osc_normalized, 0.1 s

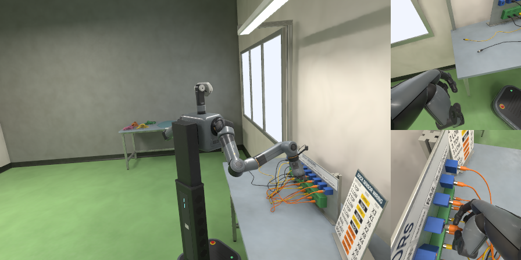R 348 -605 178, 65 9 -75, -61 -53 -59, 1, tips 13 35 107, 25 60 112, 6 45 64, -14 42 56. L 381 412 194, -38 -16 -91, -89 35 31, 13, tips 18 -26 108, 26 -67 108, 6 -44 75, -13 -41 67. Base. Camera -994 -1383 849, 56 80 -22, 80 -59 -9

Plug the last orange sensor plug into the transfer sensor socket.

[-0.030, 0.006, 0.024, 0.013, 0.010, -0.033, 0.88, 0.003, -0.015, 0.000, 0.004, 0.018, -0.002, 0.000, 0.000, 0.006, 0.000, 0.000, 0.000, 0.003, -0.002, -0.001, 0.000, 0.000, 0.000, 0.73, 0.000, 0.000, 0.000, 0.000, 0.000, 0.000, 0.000, 0.000, 0.000, 0.000, 0.000, 0.000, 0.000, 0.000, 0.000]
